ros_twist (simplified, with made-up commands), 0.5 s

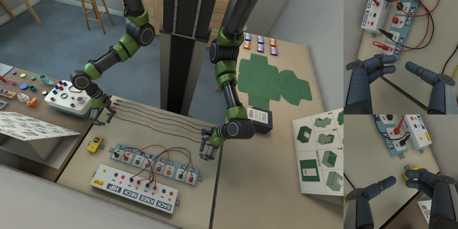R 388 -258 91, 62 33 -71, 77 -38 51, 17, tips 0 -18 130, 12 17 131, -12 17 131. L 392 233 90, 52 -33 -79, -85 -26 -45, 17, tips 0 17 130, 12 -17 131, -12 -17 131. Base. Camera 664 124 810, -52 -10 -85, -28 96 6

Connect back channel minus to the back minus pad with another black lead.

right_twist: {linear: {x: -0.088, y: -0.046, z: -0.048}, angular: {x: -0.40, y: 0.52, z: 0.19}}
right_gripper: {position: 0.017}
right_thumb: {thumb_x: 0.000, thumb_y: 0.000, thumb_z: 0.000}
right_index: {index_x: 0.000, index_y: 0.000, index_z: 0.000}
right_middle: {middle_x: 0.000, middle_y: 0.000, middle_z: 0.000}
left_twist: {linear: {x: -0.085, y: 0.048, z: -0.049}, angular: {x: 0.38, y: 0.42, z: -0.14}}
left_gripper: {position: 0.017}
left_thumb: {thumb_x: 0.000, thumb_y: 0.000, thumb_z: 0.000}
left_index: {index_x: 0.000, index_y: 0.000, index_z: 0.000}
left_middle: {middle_x: 0.000, middle_y: 0.000, middle_z: 0.000}
cmd_vel: {linear: {x: 0.000, y: 0.000}, angular: {z: 0.000}}
